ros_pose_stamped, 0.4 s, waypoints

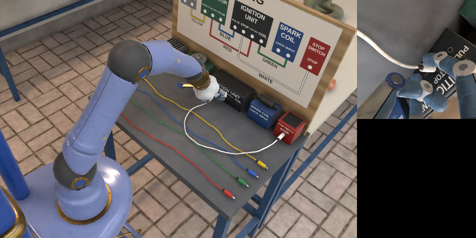R 629 -20 33, 55 0 -84, 84 0 55, 30, tips 0 28 100, 18 8 147, -18 10 146. Base. Camera -163 -535 910, 52 44 -73, 69 -72 5
pose: {position: {x: 0.6285, y: -0.0195, z: 0.0332}, orientation: {x: 0.679, y: 0.676, z: 0.202, w: 0.204}}
gripper: {position: 0.0300}
thumb: {thumb_x: 0.0000, thumb_y: 0.0282, thumb_z: 0.1002}
index: {index_x: 0.0183, index_y: 0.0082, index_z: 0.1467}
middle: {middle_x: -0.0181, middle_y: 0.0099, middle_z: 0.1461}
base: {forward: 0.0000, left: 0.0000, turn_left: 0.000}

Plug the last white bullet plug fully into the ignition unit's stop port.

pose: {position: {x: 0.6258, y: -0.0187, z: 0.0330}, orientation: {x: 0.679, y: 0.676, z: 0.202, w: 0.204}}
gripper: {position: 0.0289}
thumb: {thumb_x: 0.0000, thumb_y: 0.0282, thumb_z: 0.1018}
index: {index_x: 0.0171, index_y: 0.0091, index_z: 0.1463}
middle: {middle_x: -0.0165, middle_y: 0.0096, middle_z: 0.1465}
